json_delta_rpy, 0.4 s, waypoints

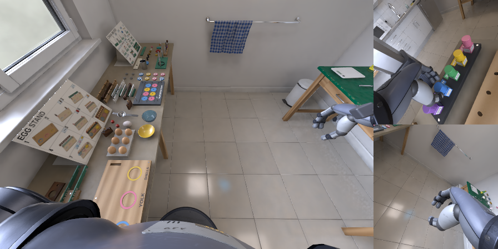R 439 -381 1161, 0 0 -100, 100 0 0, 29, tips 15 25 124, 23 69 125, 6 69 125, -10 40 66, -22 39 59. L -166 235 875, -2 1 -100, 39 92 0, 33, tips 15 -23 124, 24 -71 126, 6 -71 126, -10 -40 62, -22 -40 55. Base. Head 9 53. Camera 123 12 1523, 60 9 -79, 15 -99 0

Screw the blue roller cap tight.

{"right": {"position": {"x": 0.2, "y": 0.0, "z": -0.1}, "thumb": {"thumb_x": -0.1, "thumb_y": 0.1, "thumb_z": 0.0}, "index": {"index_x": 0.1, "index_y": -0.2, "index_z": -0.2}, "middle": {"middle_x": 0.0, "middle_y": 0.1, "middle_z": 0.0}, "ring": {"ring_x": 0.0, "ring_y": 0.1, "ring_z": -0.4}, "little": {"little_x": 0.2, "little_y": 0.0, "little_z": 0.0}}, "left": {"position": {"x": -0.3, "y": -0.5, "z": -0.9}, "rotation": {"roll": 0.2, "pitch": 0.1, "yaw": 24.1}, "thumb": {"thumb_x": -0.3, "thumb_y": 0.2, "thumb_z": 0.0}, "middle": {"middle_x": 0.1, "middle_y": -0.1, "middle_z": 0.0}, "ring": {"ring_x": 0.0, "ring_y": 0.0, "ring_z": 2.0}, "little": {"little_x": 0.3, "little_y": 0.1, "little_z": 2.4}}, "base": {"forward": -0.1, "left": 0.0, "turn_left": 0.0}}
